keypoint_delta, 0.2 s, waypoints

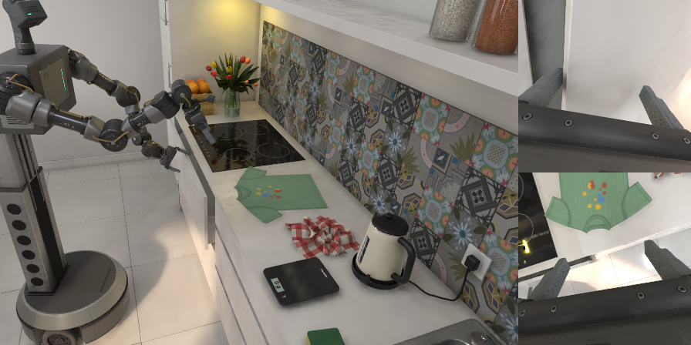R -161 641 1403, 48 87 13, 26 0 -97, 110. L -375 1072 1940, 80 52 29, -48 86 -18, 110. Base. Camera 1323, 3 50 87, 100 -6 0

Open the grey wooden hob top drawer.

R501501501501499500500499500 L494500498486507498498515500 B500500500
